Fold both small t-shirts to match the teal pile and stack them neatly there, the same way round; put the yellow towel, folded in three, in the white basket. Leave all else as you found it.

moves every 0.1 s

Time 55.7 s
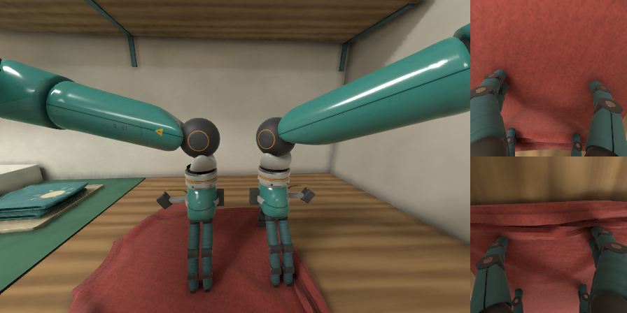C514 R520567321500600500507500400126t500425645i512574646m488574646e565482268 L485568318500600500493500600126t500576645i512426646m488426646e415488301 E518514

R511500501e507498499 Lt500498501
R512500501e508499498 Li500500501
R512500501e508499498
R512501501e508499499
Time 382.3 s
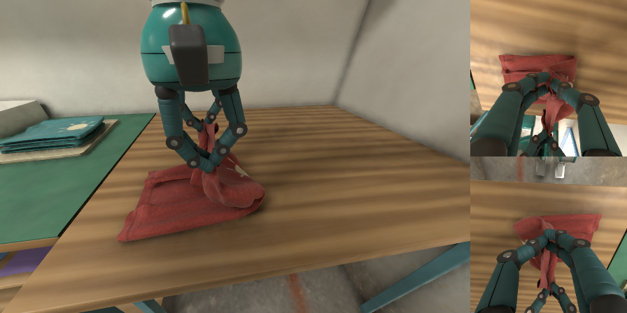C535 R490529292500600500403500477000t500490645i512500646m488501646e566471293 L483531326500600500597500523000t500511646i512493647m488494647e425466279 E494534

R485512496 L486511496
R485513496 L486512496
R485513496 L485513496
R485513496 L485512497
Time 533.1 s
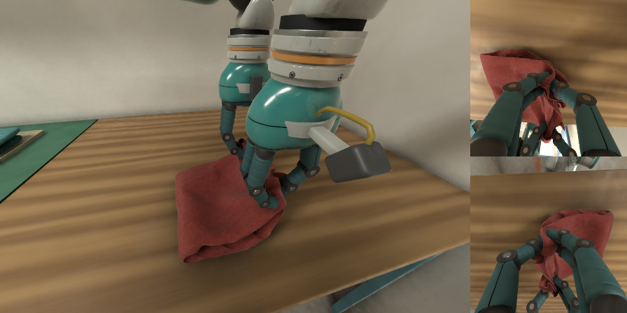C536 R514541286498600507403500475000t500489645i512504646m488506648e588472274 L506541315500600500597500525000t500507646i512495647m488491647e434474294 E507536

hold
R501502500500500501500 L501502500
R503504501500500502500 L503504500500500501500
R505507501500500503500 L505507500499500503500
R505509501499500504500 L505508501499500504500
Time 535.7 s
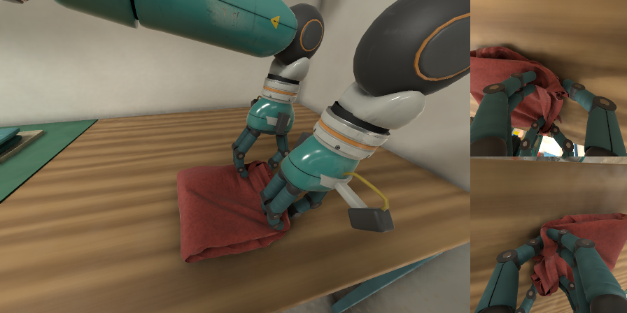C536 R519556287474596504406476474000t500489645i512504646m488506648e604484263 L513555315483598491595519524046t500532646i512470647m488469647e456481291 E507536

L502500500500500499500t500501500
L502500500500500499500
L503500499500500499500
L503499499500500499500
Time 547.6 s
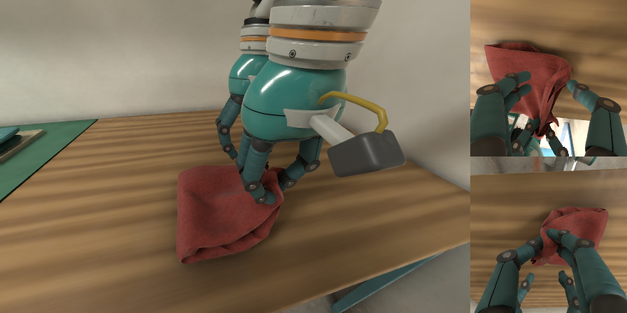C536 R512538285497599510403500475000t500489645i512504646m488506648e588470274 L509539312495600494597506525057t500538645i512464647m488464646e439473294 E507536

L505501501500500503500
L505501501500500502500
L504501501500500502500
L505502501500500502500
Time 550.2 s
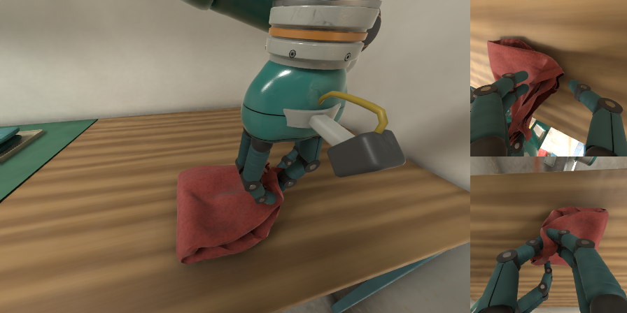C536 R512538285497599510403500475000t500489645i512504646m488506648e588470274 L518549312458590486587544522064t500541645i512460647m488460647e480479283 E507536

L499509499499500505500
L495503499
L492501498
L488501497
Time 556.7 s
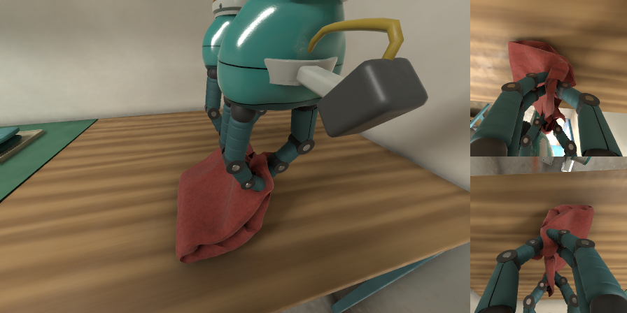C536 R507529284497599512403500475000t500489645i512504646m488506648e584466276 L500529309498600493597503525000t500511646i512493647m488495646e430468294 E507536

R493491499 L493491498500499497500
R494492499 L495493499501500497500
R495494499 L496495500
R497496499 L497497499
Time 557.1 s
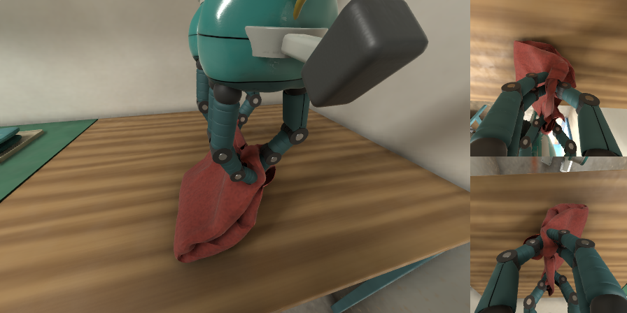C536 R505527284497599512403500475000t500489645i512504646m488506648e582464277 L498526308502600494597500525000t500511646i512493647m488495646e425467293 E507536

L499499500
hold
hold
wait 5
L500500500500500499500
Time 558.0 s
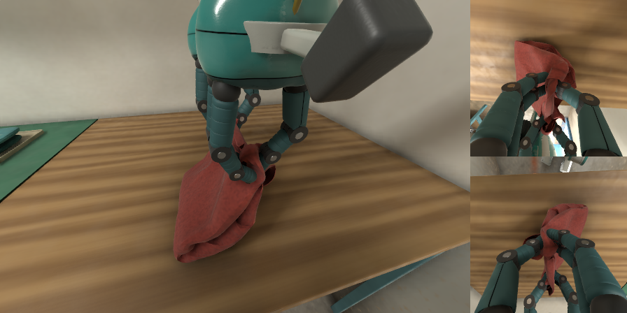C536 R505526284497599512403500475000t500489645i512504646m488506648e581464277 L498526309502600493597500525000t500511646i512493647m488495646e425467293 E507536

hold
hold
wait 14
R498498500 L498497500m500521489
R496496499 L496495499
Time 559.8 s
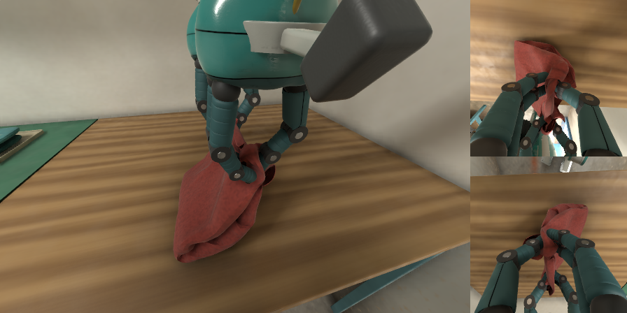C536 R505526284497599512403500475000t500489645i512504646m488506648e581464277 L498526308502600493597499525000t500511646i512493647m488495646e424467293 E507536

R494493499 L494492499
R492490498 L492491498
R489488498 L489488498
R487487497 L487487498
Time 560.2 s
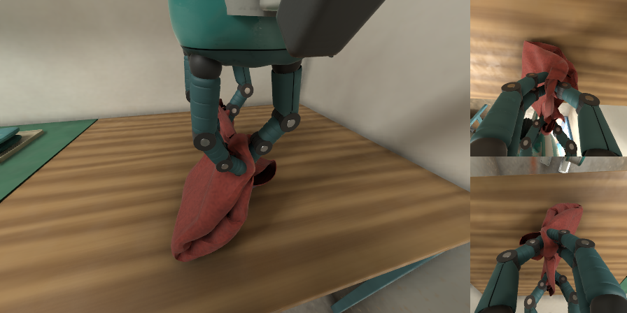C536 R501522283497599512403500475000t500489645i512504646m488506648e578462278 L495522308503600494597499525000t500511646i512493647m488495646e420464293 E507536

R486488497 L486488498
R486489497 L485489498
R486489497 L485489497
R485490496 L485490497
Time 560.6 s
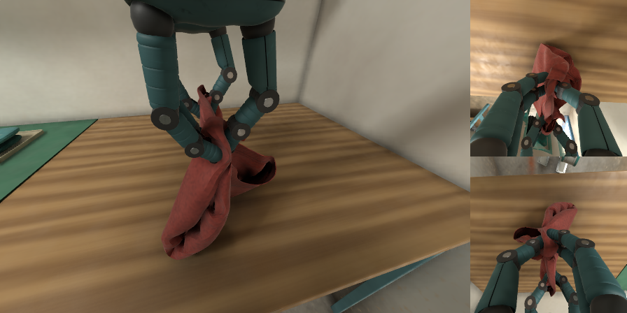C536 R495517282497599512403500475000t500489645i512504646m488506648e572459279 L488517307503600494597499525000t500511646i512493647m488495646e414462291 E507536

R484491497 L485491497
R484492497 L484492497
R484493496 L483493497
R484493496 L483493497
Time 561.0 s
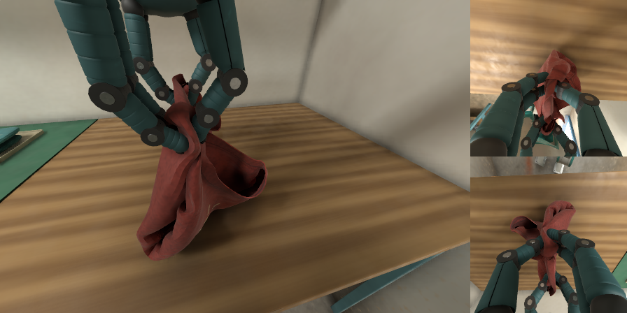C536 R488514280497599512403500475000t500489645i512504646m488506648e565457280 L481513306503600494597499525000t500510646i512493647m488495647e408460288 E507536

R485494497 L485494497
R487495497 L487496497
R490497498 L490498498
R493498499 L493498499
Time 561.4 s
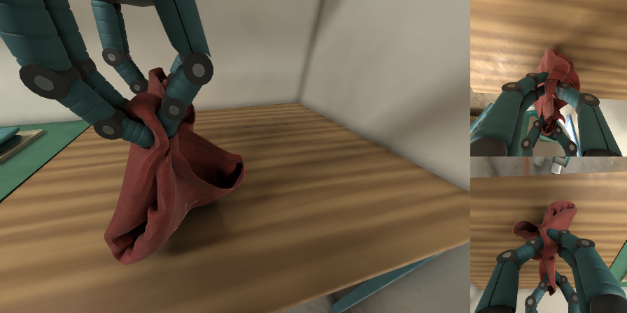C536 R483512279497599511403500475000t500489645i512504646m488506648e559455280 L476512304503600494597499525000t500510646i512493647m488495647e403458286 E507536

R496499499 L496499499
hold
R500500500
hold
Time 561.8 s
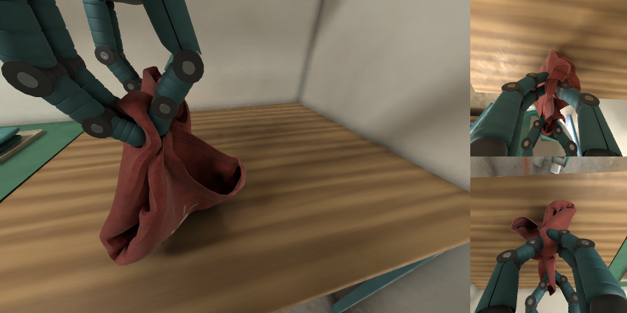C536 R482511279497599511403500475000t500489645i512504646m488506648e558455280 L475511304503600493597499525000t500510646i512493647m488495647e402458285 E507536

hold
hold
hold
hold
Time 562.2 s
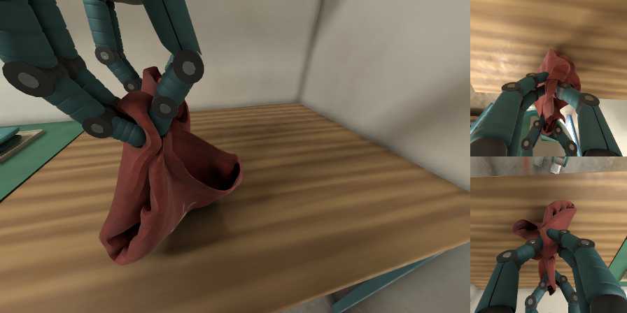C536 R482511279497599511403500475000t500489645i512504646m488506648e558455280 L475511304503600493597499525000t500510646i512493647m488495647e402458285 E507536

hold
hold
hold
hold
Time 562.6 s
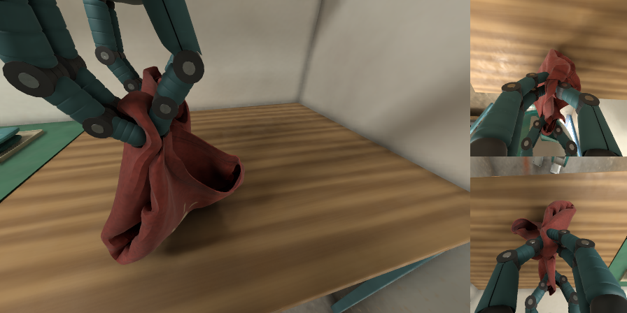C536 R482511279497599511403500475000t500489645i512504646m488506648e558455280 L475511304503600493597499525000t500510646i512493647m488495647e402458285 E507536

hold
hold
hold
L501500501
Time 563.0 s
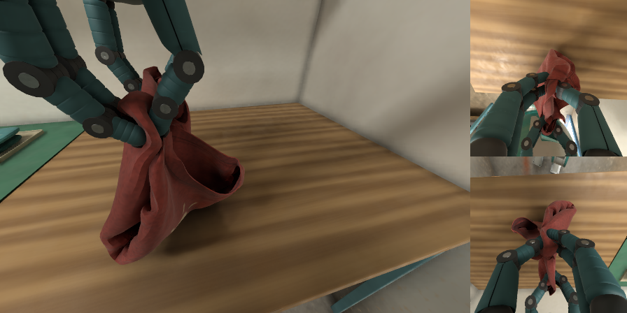C536 R482511279497599511403500475000t500489645i512504646m488506648e558455280 L475511304503600493597499525000t500510646i512493647m488495647e402458285 E507536

R503500502500501500500 L504500502500501500500 B499501502
R506500504500502500500 L507500504 B497502506
R509500505500502500500 L511499506500502500500 B495503510
R512500506500503500500 L515499508500503500500 B493504514
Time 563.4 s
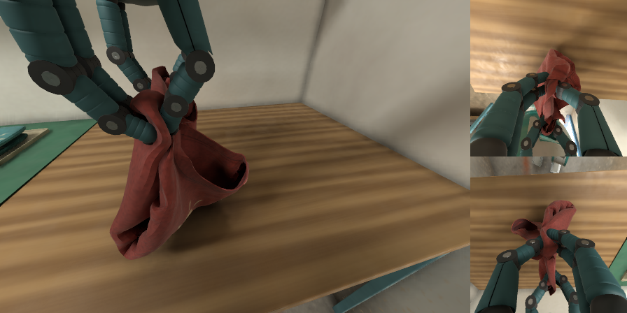C536 R484511280497599511403500477000t500489645i512504646m488506648e560455280 L478511306502600493597499524000t500510646i512493647m488495647e405459287 E507536

R516500508500504500500 L519500509500504500500 B491505517
R518500510500504500500 L521500510500504500500 B490505519
R519499510500504500500 L523500511500504500500 B490506521
R520500510500504499500 L524500512501504500500 B490506522
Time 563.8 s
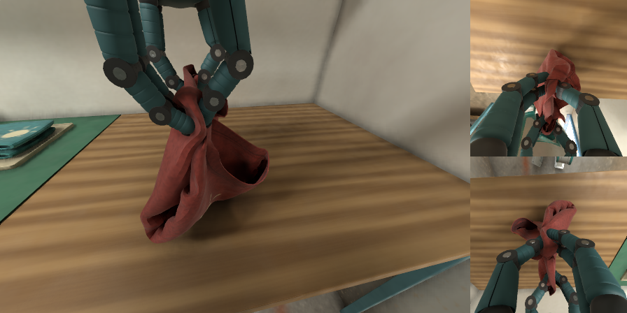C536 R492511284497599512402499482000t500489645i512504646m488506648e568456280 L486511310502600493598500518000t500510646i512493647m488495647e414459291 E507536

R520500510500504499500e518497496 L524500512501504500500 B490506521
R519500510500504500500e518497496 L523500510500504500500 B490506520
R518500508500504500500 L522499508500504500500 B490506519
R516501506500503500500 L519500507500503500500 B491505517
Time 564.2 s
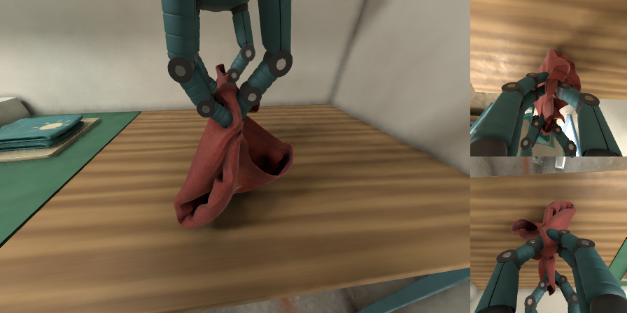C536 R500512288498599512401500488000t500489645i512504646m488506648e575455278 L496512314501600493599500512000t500510646i512493647m488495647e425460293 E507536

R513499505501502500500 L515499506501503499500 B493504513
R510500505500502500500 L511500505 B496503510
R506501503 L506501503500501500500 B498501506
R503500502 L503500503 B499501503
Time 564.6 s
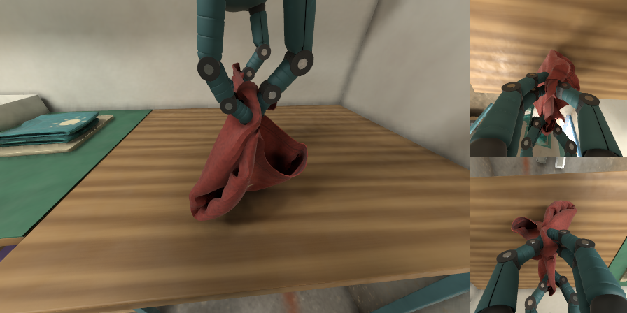C536 R504511290499599512400500491000t500489645i512504646m488506648e580456277 L501511316502600493600499509000t500510646i512493647m488495647e430460294 E507536

R504500501500501500500 L506500502500501500500 B499502502
R508499502500502500500 L510499502 B497504505
R513500503500502500500 L514500503500502500500 B495506510
R517500503500502500500 L519500503500503500500 B494508514
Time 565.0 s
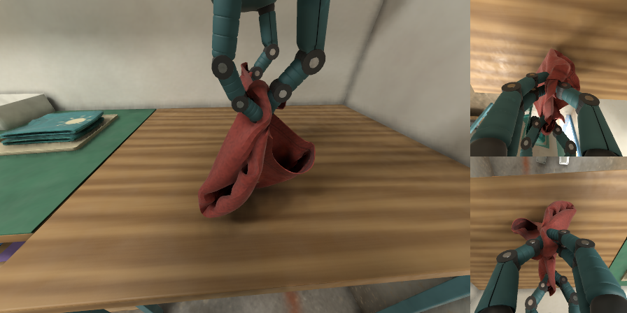C536 R508511291499599512400500493000t500489645i512504646m488506648e583456276 L505511317501600493600499507000t500510646i512493647m488495647e435459294 E507536

R520500503500503500500 L524500504500503500500 B493510516
R523500504500504499500 L527500505500504500500 B492511518
R525500504500504499500 L528499504501504500500 B492512519
R526499503500504500500 L529499504501504500500 B491512520
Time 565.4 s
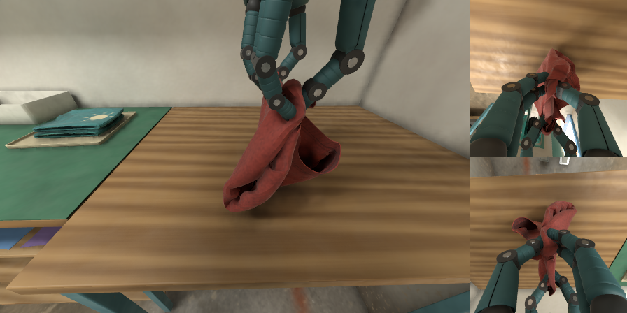C536 R517511293500599512400500498000t500489645i512504646m488506648e591456273 L516511319500600493600500502000t500510646i512493647m488495647e447459294 E507536

R525500503500504500500 L529500504500504500500 B491512519
R523500503500503500500 L526500503500503500500 B492511518
R520500503500503500500 L523500502501503499500 B494510516
R516500502 L519500502 B495508513
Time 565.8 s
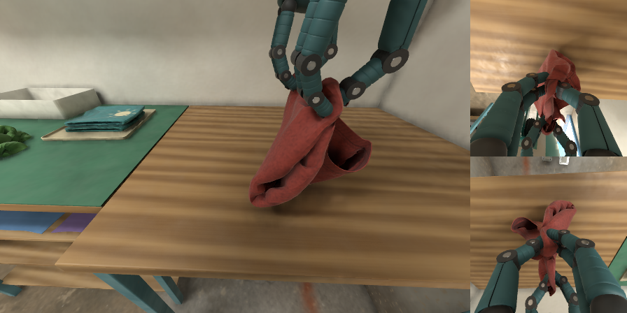C536 R527511294500599512400500503000t500489645i512504646m488506648e600456268 L528511320500600493600499497000t500510646i512493647m488495647e460459292 E507536

R512501501500502500500 L514501502500502500500 B496506509
R507500500 L508499501 B497503505
L504499500
R501500500
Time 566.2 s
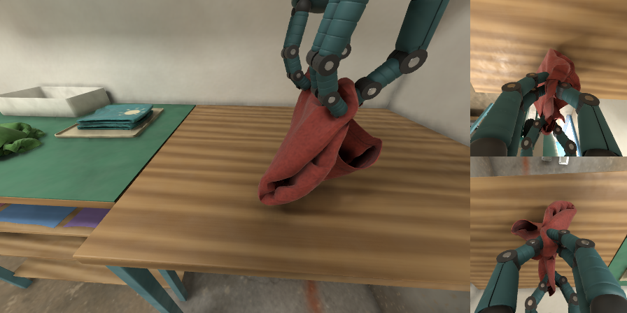C536 R531511294500599513400499505000t500489645i512504646m488506648e602456267 L532511321500600493600499495000t500510646i512493647m488495647e465458291 E507536

hold
hold
hold
hold
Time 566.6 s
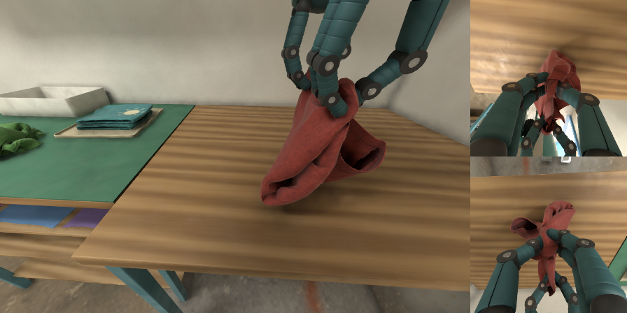C536 R531511294500599512400500505000t500489645i512504646m488506648e602456266 L532511321500600493600499495000t500510646i512493647m488495647e465458291 E507536

hold
hold
E496500
E483500
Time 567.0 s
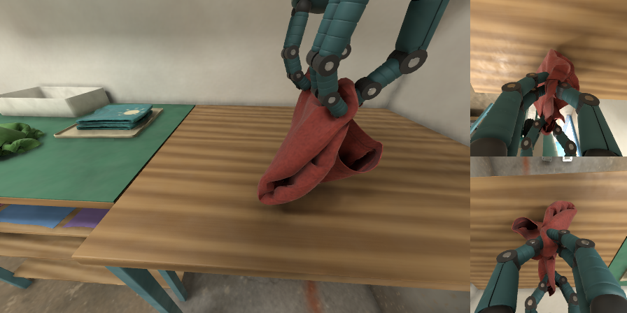C536 R530511294500599512400500505000t500489645i512504646m488506648e602456267 L531511321500600493600499495000t500510646i512493647m488495647e465458291 E507536

E471500
E471500
hold
hold
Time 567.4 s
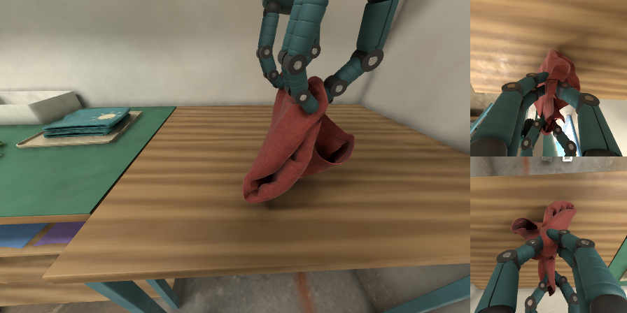C536 R523511297499599512400500494000t500489645i512504646m488506648e597456277 L521511324501600493600499506000t500510646i512493647m488495647e458458286 E501536

hold
hold
hold
hold
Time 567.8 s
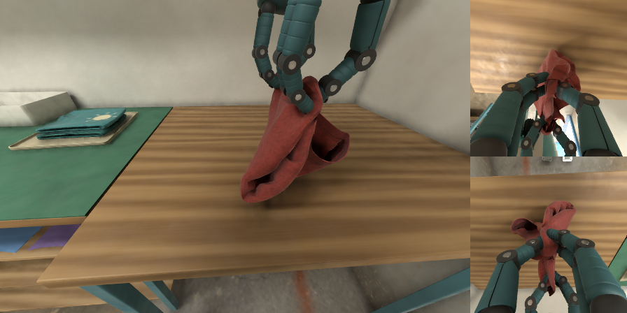C536 R522511297499599512400500493000t500489645i512504646m488506648e597456278 L520511324501600493600499507000t500510646i512493647m488495647e457458286 E500536

hold
hold
hold
hold
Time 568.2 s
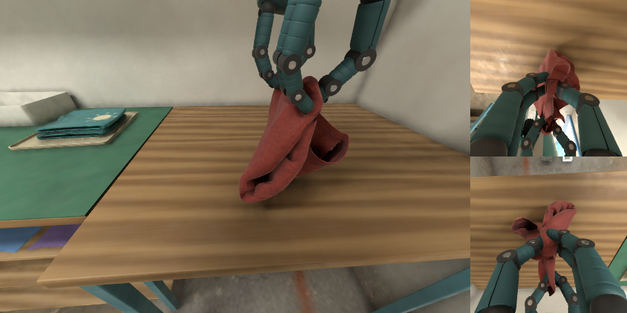C536 R522511297499599512400500493000t500489645i512504646m488506648e597456278 L520511324501600493600499507000t500510646i512493647m488495647e457458286 E500536

R497500500 L497500500
R492501499500500499500 L493501499
R487502499 L488502499500500499500
R484503499499500498500 L484503499
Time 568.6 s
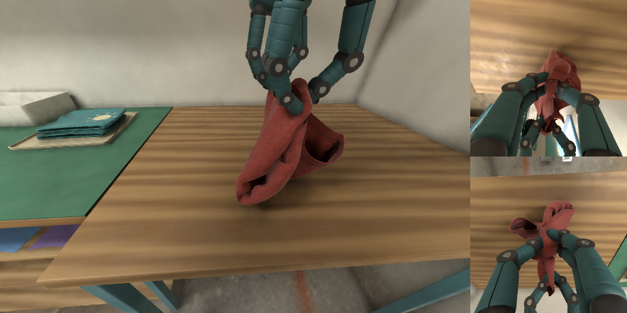C536 R518512297500599512400501493000t500489645i512504646m488506648e594456280 L517512324502600494600499507000t500510646i512493647m488495647e454459287 E500536

R481504499499501498500 L481504499501500498500
R479505498500501498500 L479506499501500498500
R478507498500500498500 L478507499501500498500
R479508498499500498500 L479509498
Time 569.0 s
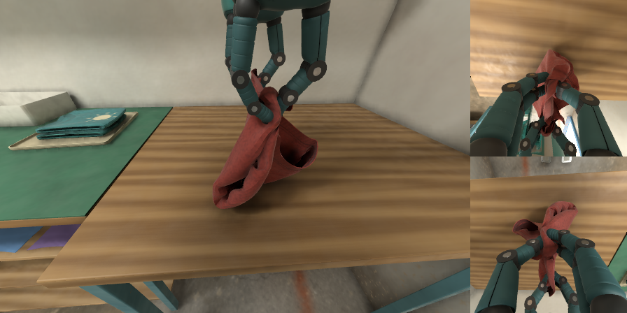C536 R510515296503599511400504493000t500489645i512504646m488506648e584457284 L508515323504600495600496507000t500510646i512493647m488495647e442461288 E500536

R480509499499500497500 L481510498500500498500
R481510499500500497500 L482511499500500497500
R482513498501500497500 L482512499500500497500
R482515498501500497500 L482514499500500497500
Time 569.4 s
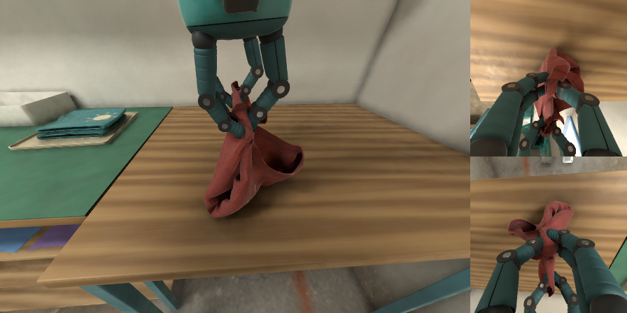C536 R502520296508599511401508494000t500489645i512504646m488506648e573460286 L500520322508600496599492507000t500510646i512494647m488495647e432464287 E500536

R483516499500501497500 L483516498500500497500
R484517499500501497500 L484517499500500497500
R485518499500500497500 L485518499500500497500
R485518499500500497500 L485518499500500496500
